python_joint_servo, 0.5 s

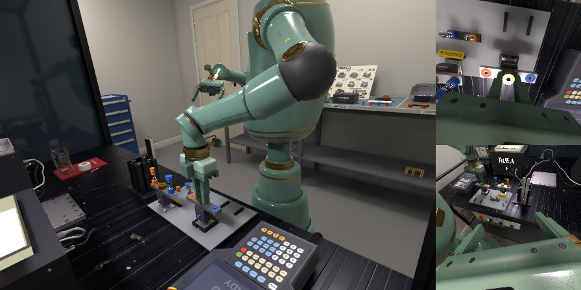R joints 9 55 -25 138 -118 60 -52, 321 -109 295, 23 82 -53, 97 -19 13, 110. L joints -22 71 -10 120 79 -84 104, 255 408 104, 0 0 -100, -73 69 0, 23. Torso joints 453. Base. Camera 109 954 450, 15 -93 -33, -99 -13 -8
right.servo_j([0.155, 0.959, -0.439, 2.405, -2.067, 1.043, -0.905])
right.gripper.move(0.110)
left.servo_j([-0.376, 1.231, -0.175, 2.092, 1.381, -1.463, 1.822])
left.gripper.move(0.023)
torso.move(0.453)
base.move(0.000, 0.000, 0.000)

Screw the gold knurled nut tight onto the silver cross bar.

right.servo_j([0.153, 0.958, -0.441, 2.402, -2.068, 1.041, -0.908])
left.servo_j([-0.319, 1.300, -0.281, 2.085, 1.371, -1.378, 0.622])
left.gripper.move(0.000)
torso.move(0.455)
